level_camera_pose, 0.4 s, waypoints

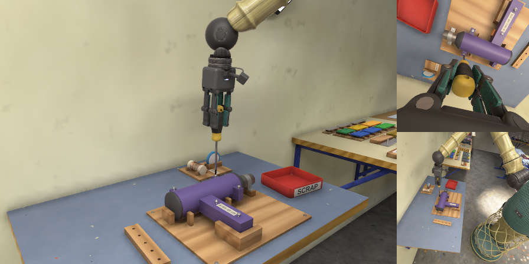R 53 183 845, -4 100 4, -75 0 -66, 31. Base. Camera 411, 0 25 97, 100 -1 0
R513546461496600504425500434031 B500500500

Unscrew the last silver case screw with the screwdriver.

R514545461501600505401500513022
